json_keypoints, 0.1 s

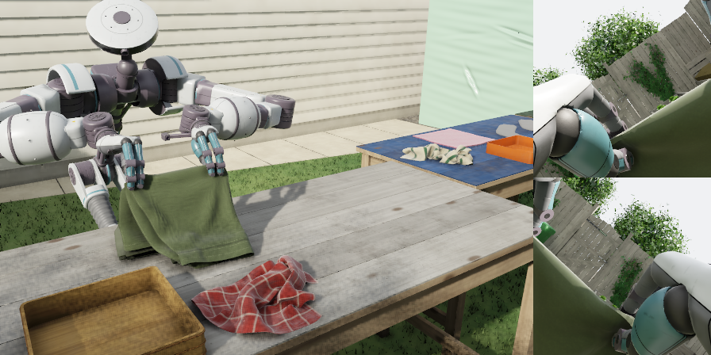R 775 -296 986, 65 -18 -74, 75 -1 66, 2, tips 19 46 153, 26 69 155, 4 67 155. L 831 -102 985, 65 -18 -74, -70 26 -67, 0, tips 23 -49 152, 30 -71 154, 6 -69 154. Base. Camera 1826 -777 1383, -71 62 -33, 66 75 -2
{"right": {"points": [697.6, -274.7, 1075.4, 767.0, -295.7, 979.1, 783.2, -296.0, 993.3], "thumb": [18.8, 46.1, 152.5], "index": [26.3, 68.8, 154.9], "middle": [4.0, 67.4, 155.5]}, "left": {"points": [753.3, -80.7, 1073.8, 823.8, -99.0, 978.0, 838.1, -104.4, 991.7], "thumb": [22.6, -49.1, 151.7], "index": [30.1, -70.8, 153.6], "middle": [6.1, -69.3, 154.0]}, "base": [0.0, 0.0, 0.000]}

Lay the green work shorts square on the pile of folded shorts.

{"right": {"points": [681.7, -270.1, 1048.1, 759.5, -293.4, 959.2, 773.4, -293.3, 973.6], "thumb": [25.0, 75.4, 140.6], "index": [28.7, 46.6, 145.7], "middle": [6.2, 54.7, 148.7]}, "left": {"points": [738.2, -76.8, 1045.6, 816.9, -96.7, 956.7, 829.6, -101.7, 971.3], "thumb": [24.7, -74.4, 140.8], "index": [29.3, -53.7, 146.5], "middle": [6.5, -60.3, 150.3]}}
